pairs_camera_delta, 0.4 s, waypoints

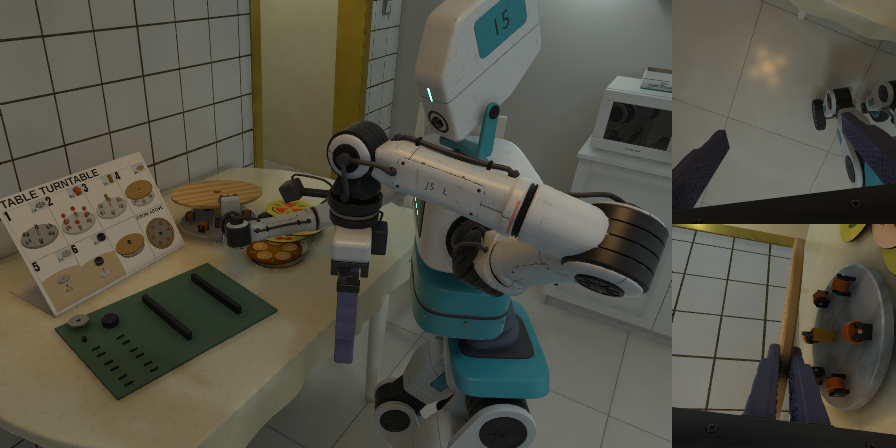R -333 -58 1565, -34 -33 88, -1 94 34, 11. L 15 139 763, -5 88 47, 7 -46 88, 128. Base. Camera 820, 5 -88 -47

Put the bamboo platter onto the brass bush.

R: position x=-2 y=+8 z=+5 rotation rx=+0.7 ry=-0.6 rz=+0.4 grip=-11 | L: position x=+1 y=+0 z=+0 rotation rx=+0.1 ry=+0.0 rz=+0.0 | base forward=+0 left=+0 turn_left=+0.0
